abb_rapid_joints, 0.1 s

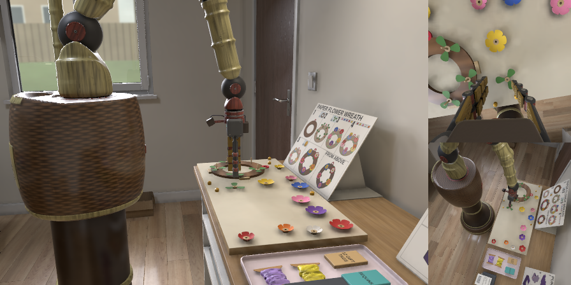R joints 16 29 45 93 2 12 5, 486 -132 82, 1 1 -100, -40 -92 -1, 60. Torso joints 406. Base. Camera -34 -1180 445, 38 90 -22, 92 -39 -2
MoveAbsJ [16.4,29.1,44.6,93.5,2.4,12.2,4.5], vmax, fine, tool0;
g_MoveTo 59.7;
Set_torso [406.3];
Set_base [0.0,0.0,0.0];

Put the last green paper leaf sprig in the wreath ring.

MoveAbsJ [17.7,31.0,45.3,92.5,0.7,10.4,3.9], vmax, fine, tool0;
Set_base [-0.1,-0.2,0.0];
